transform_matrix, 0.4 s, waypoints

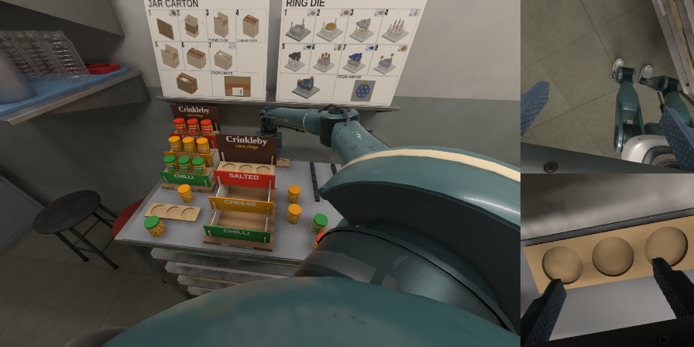R 541 -534 64, 5 -6 -100, -74 -68 0, 86. L 296 294 394, 0 0 -100, 0 -100 0, 110. Base. Head -43 42. Camera 90 -57 552, 54 -51 -68, -69 -73 0
right matrix: 0.673 -0.738 0.054 0.541 -0.735 -0.675 -0.060 -0.534 0.081 0.000 -0.997 0.064; gripper: 0.086
left matrix: 1.000 0.001 0.000 0.296 0.001 -1.000 0.000 0.294 0.000 0.000 -1.000 0.394; gripper: 0.110
base: 0.000 0.000 0.000
head: -0.758 0.741

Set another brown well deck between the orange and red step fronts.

right matrix: 0.640 -0.766 0.058 0.540 -0.763 -0.642 -0.068 -0.545 0.089 -0.001 -0.996 0.058
